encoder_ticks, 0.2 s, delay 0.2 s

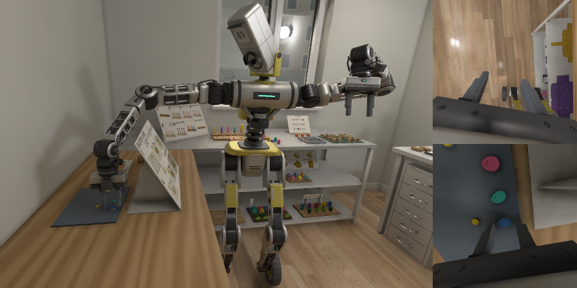R joints 83 78 -120 64 -73 56 -26, 354 -603 28, 0 0 -100, -12 99 0, 36. L joints 133 75 -97 129 -73 95 -134, 346 269 384, 34 -6 -94, -17 -98 0, 60. Torso joints 418. Base. Camera 1126 -290 495, -95 7 -29, 7 100 4
2987,2931,684,2774,1220,2687,1754,36,3562,2897,944,3517,1213,3131,525,60,418,0,0,2048

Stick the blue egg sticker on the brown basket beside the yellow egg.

2971,2922,683,2763,1232,2675,1753,36,3562,2897,944,3517,1213,3131,525,60,418,0,0,2048
